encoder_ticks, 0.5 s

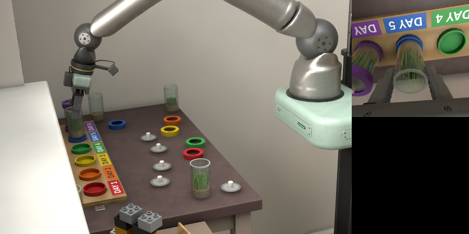R joints 9 51 -8 72 14 42 -20, 724 -152 100, 27 -1 -96, 5 100 0, 47. Torso joints 479. Camera 842 1422 659, -24 -90 -36, -96 28 -5
2147,2629,1953,2871,2210,2526,1825,47,479

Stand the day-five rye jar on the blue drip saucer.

2148,2640,1955,2874,2212,2511,1823,43,479
